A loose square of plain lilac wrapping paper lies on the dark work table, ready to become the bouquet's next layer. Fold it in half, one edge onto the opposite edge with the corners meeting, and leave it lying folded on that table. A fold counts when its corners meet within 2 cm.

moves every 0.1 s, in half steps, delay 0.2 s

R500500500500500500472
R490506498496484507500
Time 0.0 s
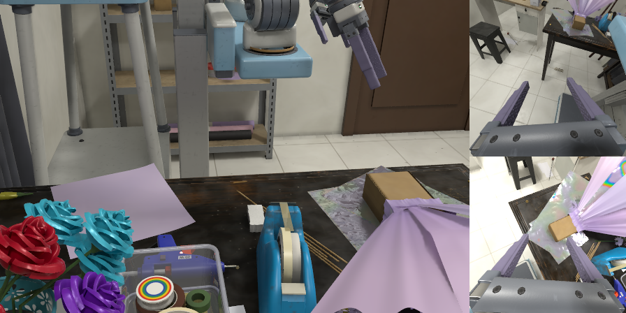C528 R566568456545585474460493409080e520464524 L577586601523558422412478458080e548478642

R476518496489462520500
R460526494484440531500
R452530495483430537500
R448532494484426539500
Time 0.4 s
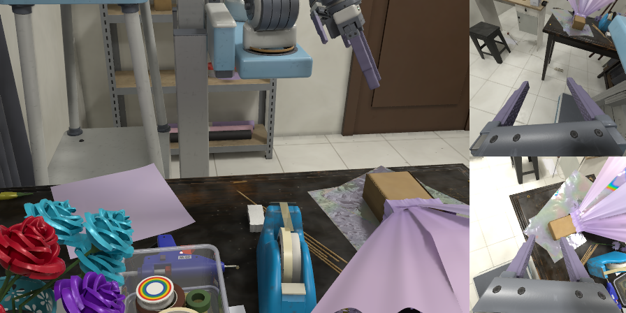C528 R562570456542588477478485404052e521464521 L577586601523558422412478458080e548478642

R444532493485424537500
R440532492487424536500
R434530490489424536500
R432530490493424537500
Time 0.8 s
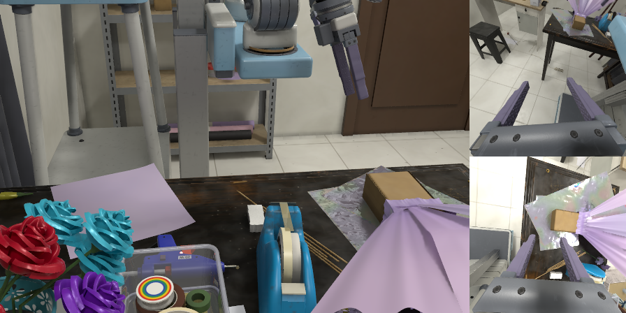C528 R554575454531594484521476405052e522464517 L577586601523558422412478458080e548478642

R429528489495424536500
R427526488498424534500
R423526487500422535500
R419524487502422533500
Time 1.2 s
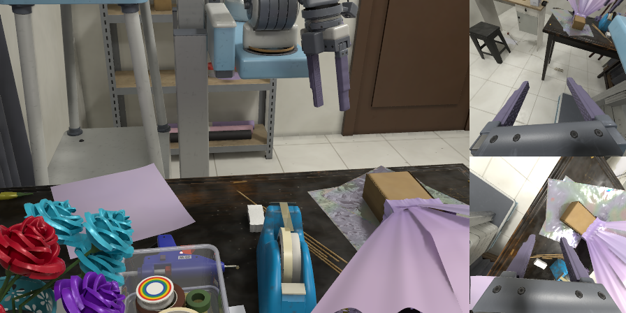C528 R541581452515598491570483430052e523466508 L577586601523558422412478458080e548478642

R417522484506422534500
R415520484508422533500
R414520481510422533500
R412516481513424532500
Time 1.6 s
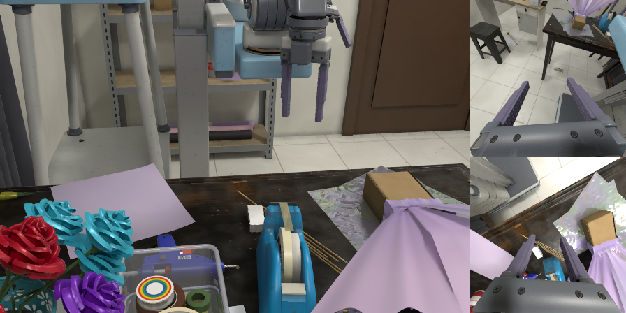C528 R529584449500600495594498465052e523467503 L577586601523558422412478458080e548478642

R409514478515424532500
R409512476519424533500
R407512475521424534500
R408510472523426532500
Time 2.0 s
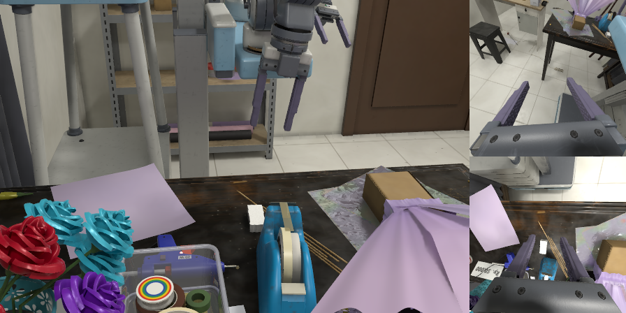C528 R511588445480598499596520518052e521470494 L577586601523558422412478458080e548478642

R406510471525426531500
R409508468527426531500
R410508466529426532500
R410508462531428532500
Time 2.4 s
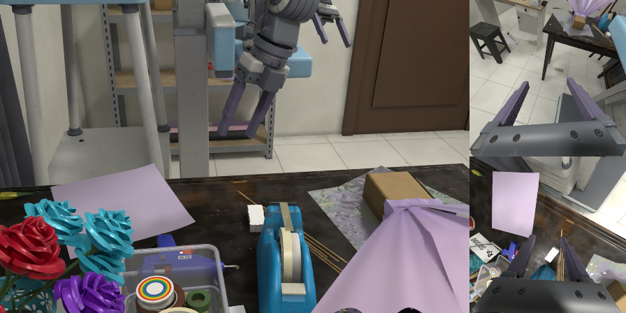C528 R498589440464593499577530556052e520473488 L577586601523558422412478458080e548478642

R410510462533430533500
R413514458535430533500
R418518457535430533500
R421526454538430532500
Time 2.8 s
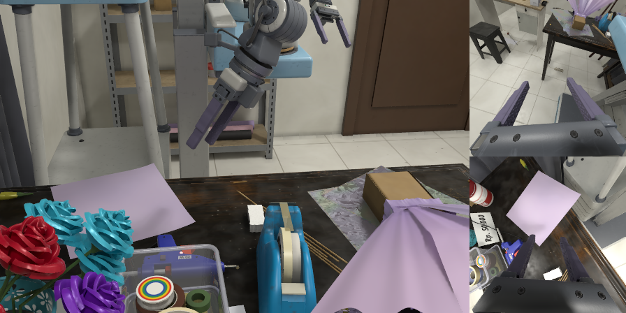C528 R480592433445583496534527590052e517479478 L577586601523558422412478458080e548478642

R425538451538432532500
R440554457535442527500
R460568470526454521500
R479560483516472512500
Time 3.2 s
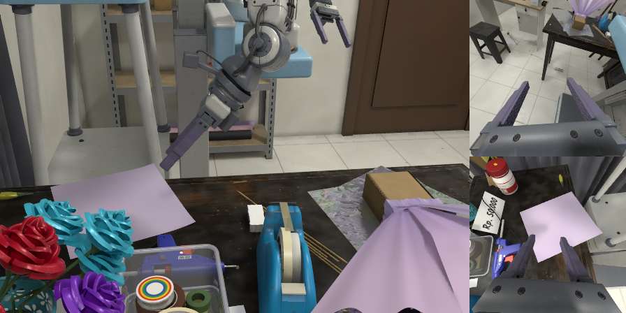C528 R467598424433573489491507599052e514488468 L577586601523558422412478458080e548478642

R491538494
hold
R500502500500498500500
R500500500
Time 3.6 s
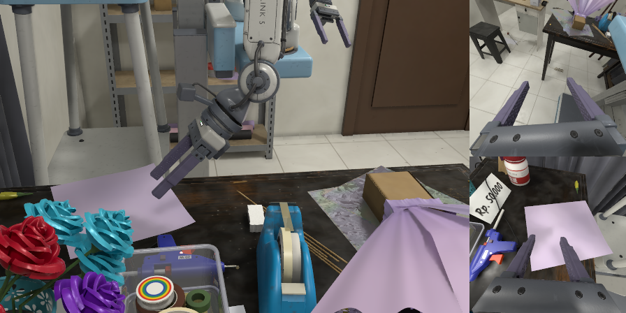C528 R465606422431571485479500598052e512494463 L577586601523558422412478458080e548478642

hold
hold
R503516505
R507544512
R511566515
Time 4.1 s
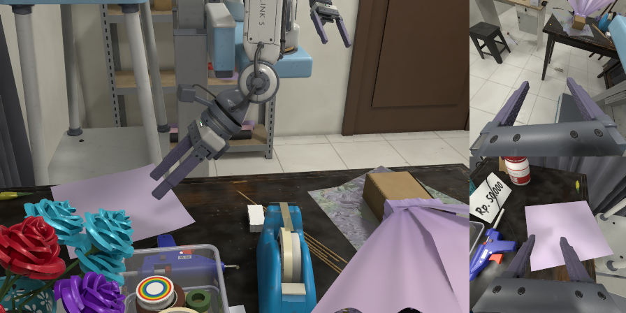C528 R465606422431571485478500598052e512494462 L577586601523558422412478458080e548478642

R509574513
R504562507
R501550504
R503532503
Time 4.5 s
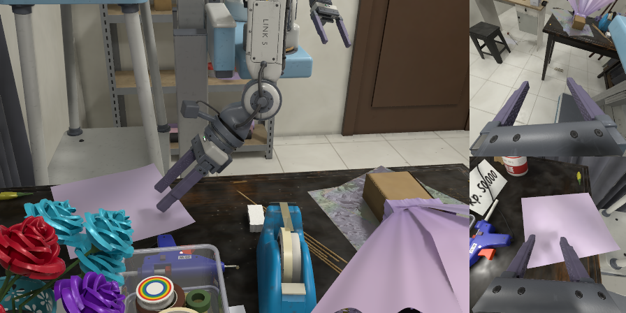C528 R466616424431571485479500598052e512503456 L577586601523558422412478458080e548478642

R509516506498504500500
R521510513500510498500
R534510523500516498500
R544510529501522496500
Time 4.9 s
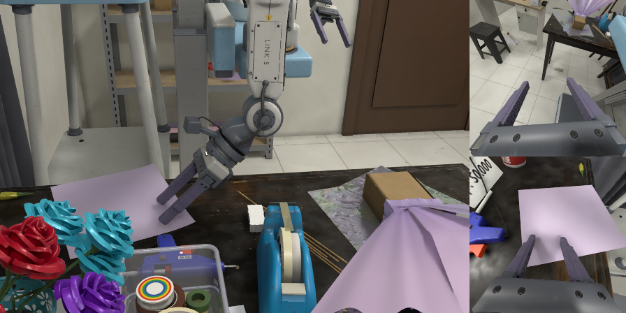C528 R467620425430570485480500598052e513506454 L577586601523558422412478458080e548478642

R549510535501526496500
R551510537501526496500
R549510536501524496500
R541510533501522496500
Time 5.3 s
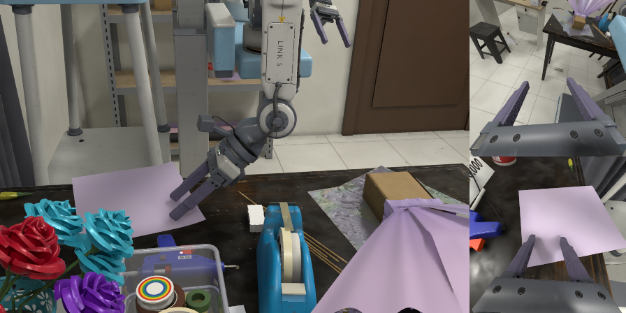C528 R473620429429570494492500600052e520506454 L577587601523558422412478458080e548478642

R531510524501516496500
R521510515501510496500
hold
hold
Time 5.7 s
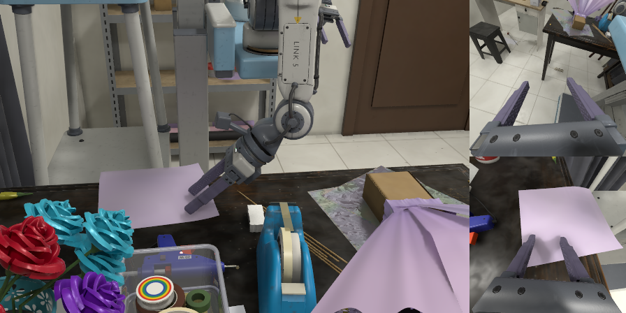C528 R479620434428570502503500600052e523506454 L577587601523558422412478458080e548478642

R503510505
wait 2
R505488514494502501500
R512454528484504508500
R519432550468504523500
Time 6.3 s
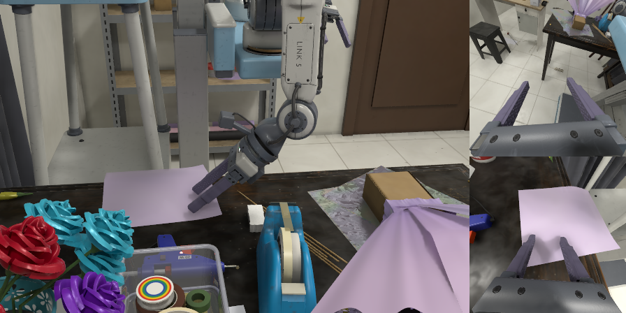C528 R480620435428570503504500600052e524506454 L577587601523558422412478458080e548478642

R526432572455506534500
R530448588445506542500
R533454592437506547500
R530464590434508544500
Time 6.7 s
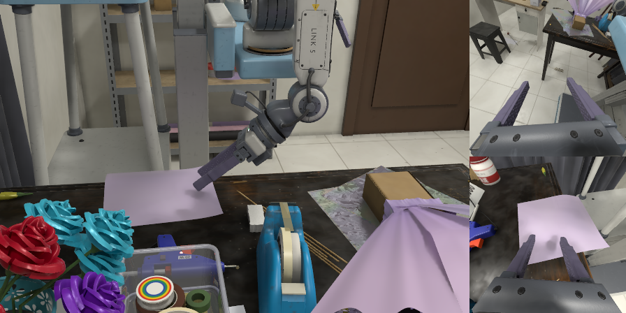C528 R483611444420559493506520598052e535501459 L577586601523558422412478458080e548478642

R525480582431510537500
R516502572427512528500
R510520560425514519500
R503534554423514512500
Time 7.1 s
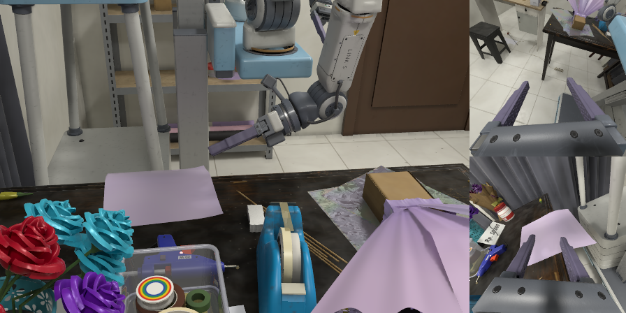C528 R488606460408532478501557582052e556516458 L577586601523558422412478458080e548478642

R502540552423514510500
R502544552421514510500
R503546548422512508500
R489558536427510505500
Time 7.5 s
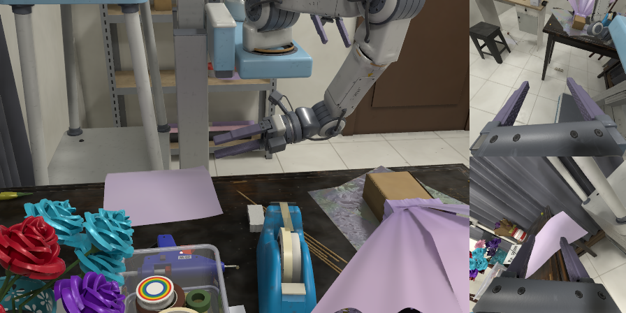C528 R489610468404516475501585553052e566533459 L577586601523558422412478458080e548478642

R469574517436506503500
R435566497452504501500
R403542483
R388516479
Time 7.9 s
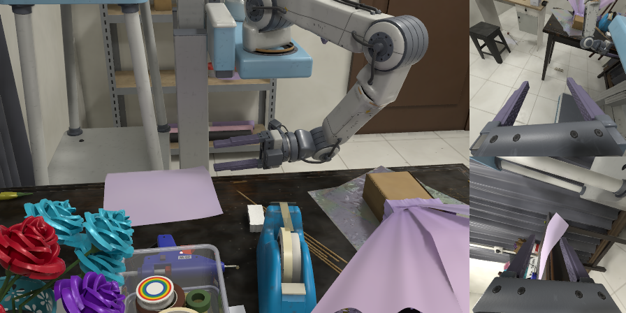C528 R487620475403502477499599511052e570554462 L577586601523558422412478458080e548478642

R392504480
R410500482
R428498485
R449498490
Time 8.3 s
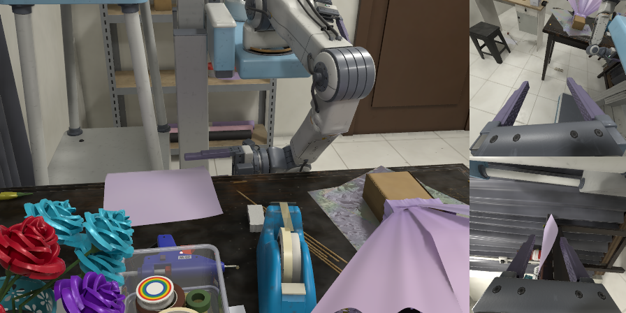C528 R470625471402500479500600500052e543563449 L577586601523558422412478459080e548478642

hold
hold
hold
R500500500500500500460
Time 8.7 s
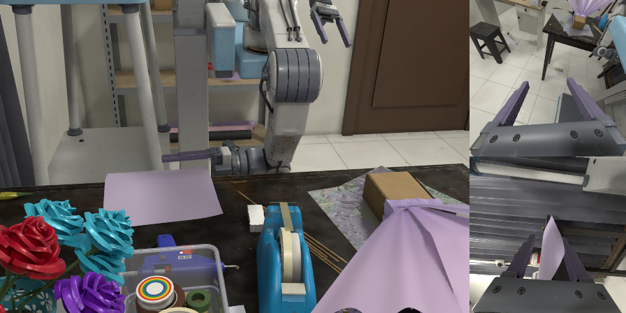C528 R460625469402500478500600500052e523562445 L577586601523558422412478458080e548478642

R500500500500500500460
R500500500500500500460
R500500500500500500478
hold
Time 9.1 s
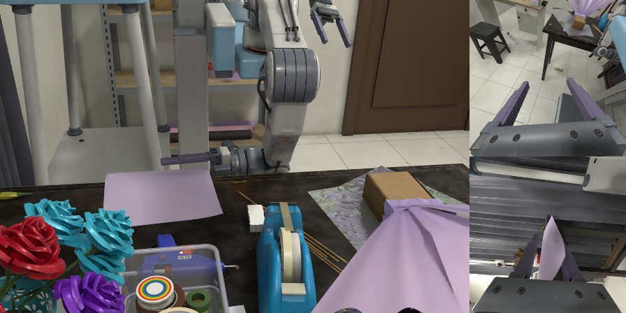C528 R459625469402500478500600500012e523562445 L577586601523558422412478459080e548478642

hold
hold
R500490500516500504500
R500476500541498508500
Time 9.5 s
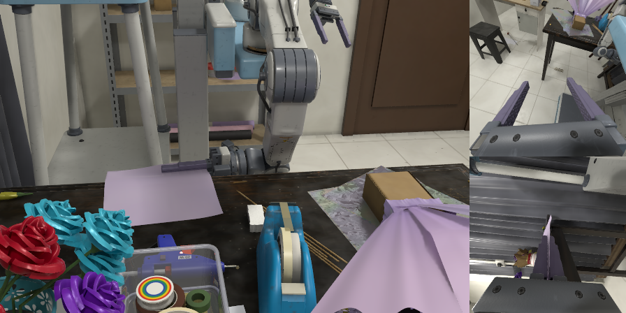C528 R459625469402500478500600500002e523562445 L577586601523558422412478458080e548478642

R500468500563498513500
R500468500574498516500
R501472496576500516500
R501474494578500517500
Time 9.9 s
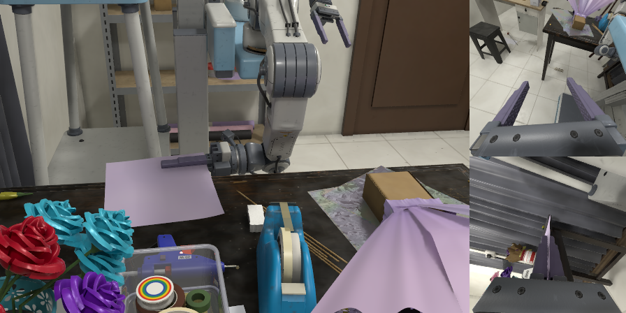C528 R460621469403500477493595530002e523559445 L577586601523558422412478458080e548478642

R502476490576500516500
R503476488578500517500
R504476484578500519500
R502476484578500519500
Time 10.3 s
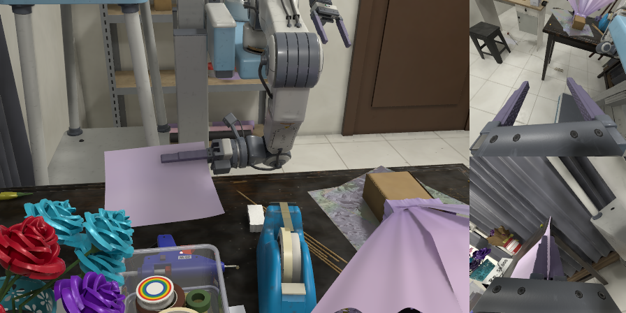C528 R460616468403500477484571569002e524554444 L577586601523558422412478458080e548478642

R502476482578500517500
R503478480576502516500
R505480479576502516500
R506482477578500517500
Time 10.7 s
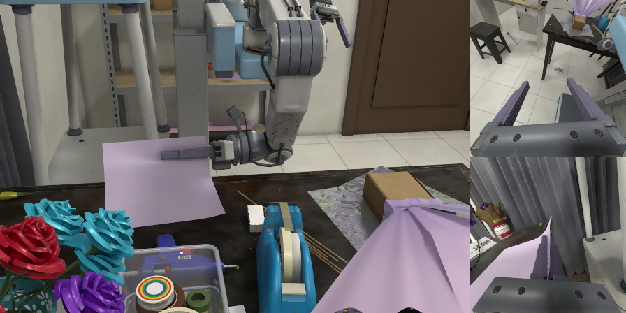C528 R460612465403500477478530593002e524548444 L577586601523558422412478458080e548478642

R507480473578500517500
R507480471578500517500
R506480466578500517500
R506482466578500517500
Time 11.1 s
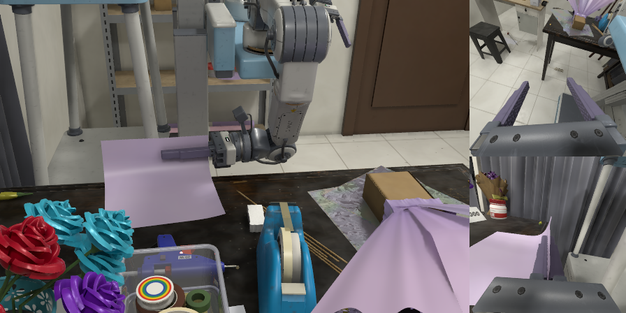C528 R462609460403500477478483596002e526543444 L577586601523558422412478458080e548478642

R507484463578500517500
R509486461578500517500
R508488457578500517500
R509488455576500516500
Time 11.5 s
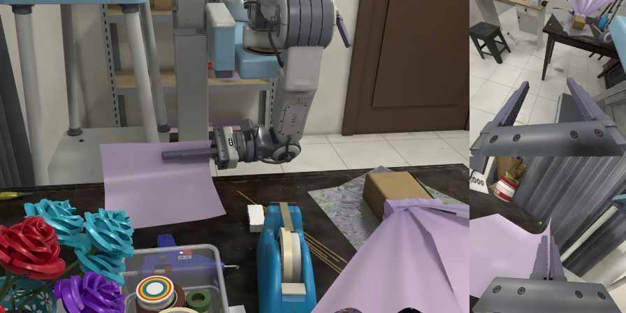C528 R463606455403500477481445581002e527538444 L577586601523558422412478458080e548478642

R507490463561500513500
R505494479537500507500
hold
hold
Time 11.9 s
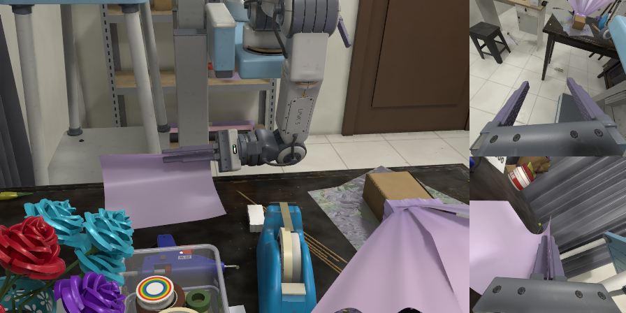C528 R465604447403500477488414550002e528533445 L577586601523558422412478458080e548478642

hold
R501500496504500501500
R506498475525500506500
R515498448549498512500
R520498425565496514500
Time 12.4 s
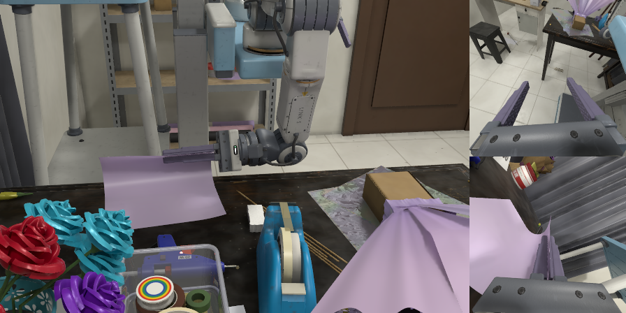C528 R465604447403500477489413547002e528533445 L577586601523558422412478458080e548478642

R523502413565496514500
R522514409554498505500
R521530414545500494500
R514550433532500471500
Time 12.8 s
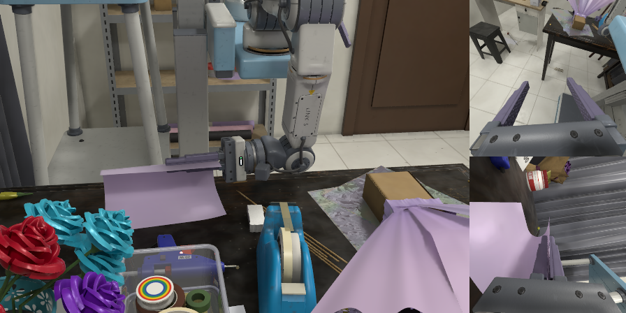C528 R468604434403500475496401514002e531531446 L577586601523558422412478458080e548478642

R508564457524498450500
R502560476515498448500
R497550487510500457500
R495538495508500469500
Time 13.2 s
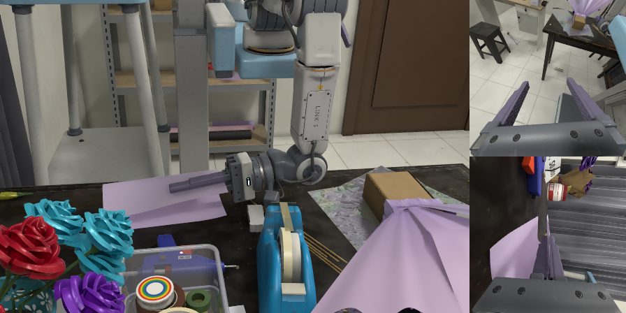C528 R471612424404517477484401496002e531528446 L577586601523558422412478458080e548478642

R494528499502502474500
R495516503480510479500
R497504505457520481500
R496502507437528481500
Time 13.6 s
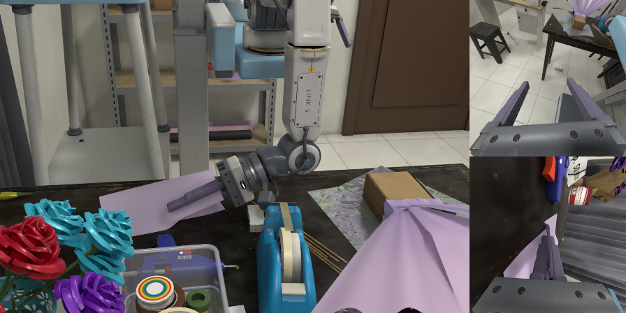C528 R470619422411540478461408492002e526521448 L577586601523558422412478458080e548478642

R496502507432532482500
R499504506448524487500
hold
R500504502
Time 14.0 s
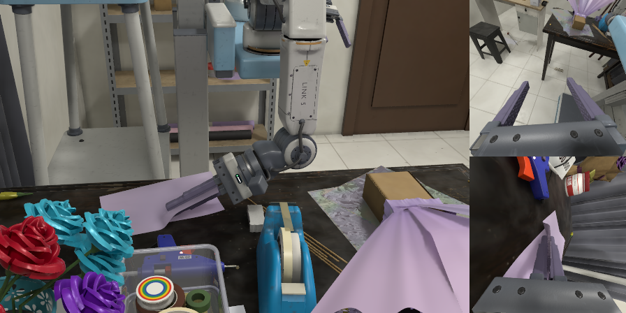C528 R470619423412542478453415524002e525520448 L577587601523558422412478458080e548478642

hold
hold
hold
R494498507489506495518
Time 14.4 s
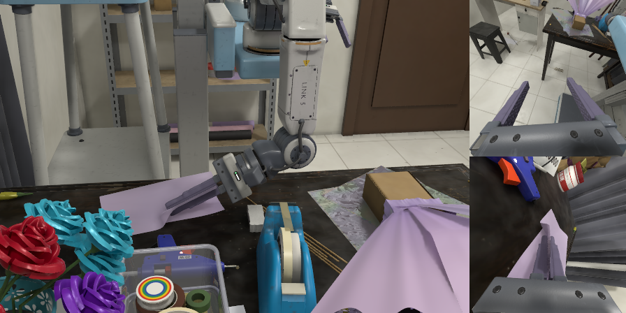C528 R470619424412542478453420536002e525520448 L577587601523558422412478458080e548478642

R491492512473512493500
R490492516453522489500
R496506516438528485500
R498508518428534483500
R498510516426536482500
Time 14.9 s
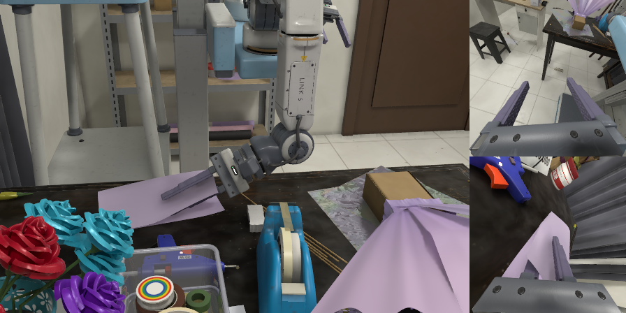C528 R469617425412542478453430554019e524518449 L577587601523558422412478458080e548478642

R501512515426536482500
R501512515428534485500
R501512513431532485500
R502512511436532484500
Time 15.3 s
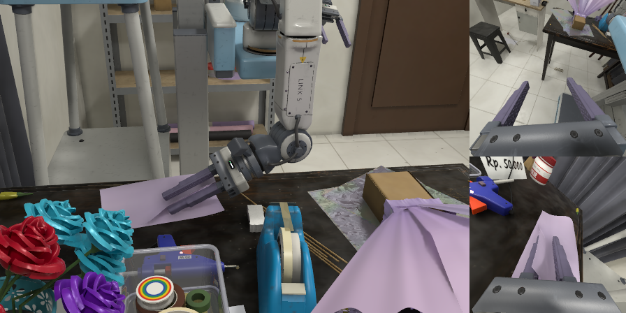C528 R469618428412542478460461583020e524518448 L577586601523558422412478458080e548478642

R498506508443530482500
R497500505449526481500
R495498503466518486500
R497500503
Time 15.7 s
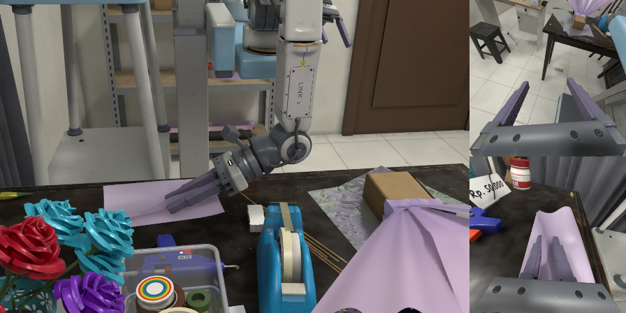C528 R469620429413543478478503597020e523519448 L577586601523558422412478458080e548478642

hold
R500502502
hold
R501502496498500500540
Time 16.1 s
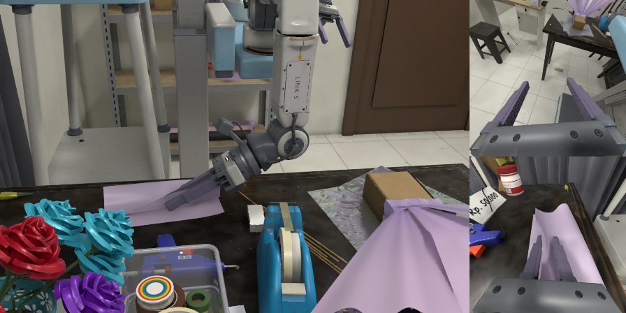C528 R468620430413545479484515598020e523518449 L577586601523558422412478458080e548478642

R502496476495502495540
R503492455490504489540
R499494461486508482521
R496494474482510479500
hold
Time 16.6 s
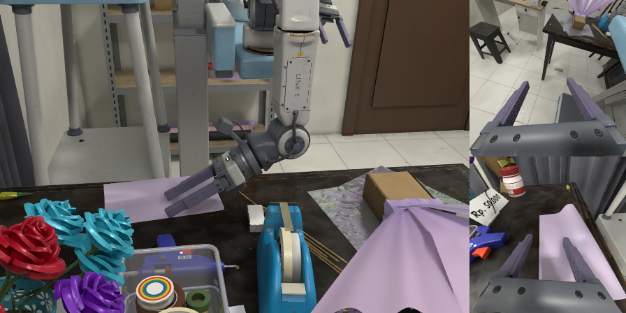C528 R469618425415547478486519597076e522515450 L577587601523558422412478458080e548478642

R499500498492504492500
R500502500
hold
hold
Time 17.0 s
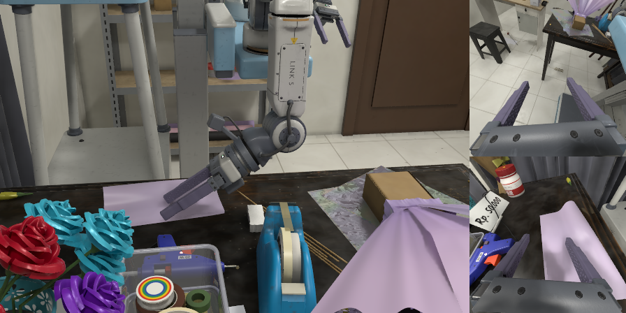C528 R468617423418553479491525596076e520512451 L577587601523558422412478458080e548478642

R500510516499500498460
R501516529502498499460
R503520530520488503460
R505514512539474509480
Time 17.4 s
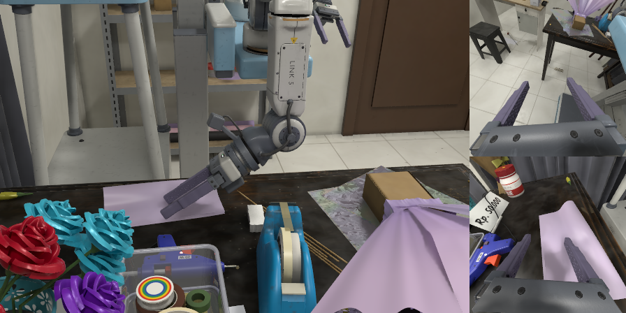C528 R468618425418553479492525596055e520512451 L577586601523558422412478458080e548478642

R506512501556464514500
R503504495560460515500
R501500496545472511500
hold
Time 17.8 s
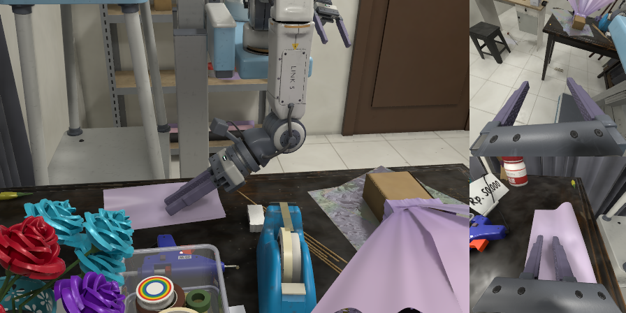C528 R469620427418553479476502597020e521514450 L577586601523558422412478458080e548478642

hold
R500502500502498499500
hold
hold
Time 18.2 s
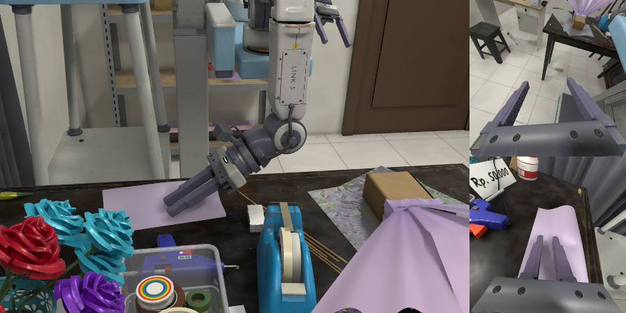C528 R469620426418553478467487594020e521514450 L577586601523558422412478458080e548478642

R495500511500496500524
R491500518500492500500
R491502518494490499500
R493506511489494495500
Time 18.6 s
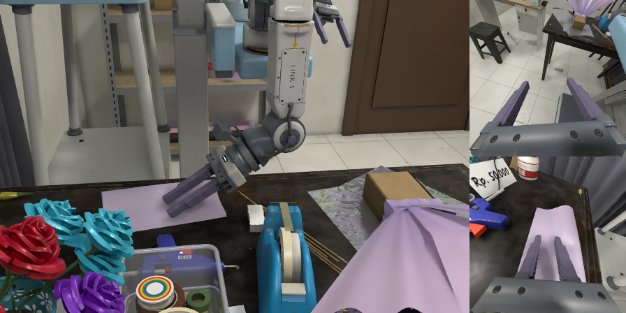C528 R468619428418553477465487593044e520513451 L577586601523558422412478458080e548478642

R498508508481502493500
R501510506479510493500
R501508504485510494500
hold
